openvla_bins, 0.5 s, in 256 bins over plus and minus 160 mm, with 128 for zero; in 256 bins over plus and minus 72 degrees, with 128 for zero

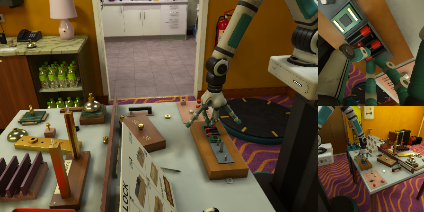R 226 67 1095, 1 88 47, -11 -47 88, 12, tips 0 -15 146, 111 -36 131, 10 12 148, -8 10 147, -109 -35 133. Base. Camera 662, -1 -88 -47

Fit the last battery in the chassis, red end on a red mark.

129 77 188 128 132 130 36 128 128 128 128 128 128 127 127 127 128 128 128 127 128 127 128 128 128
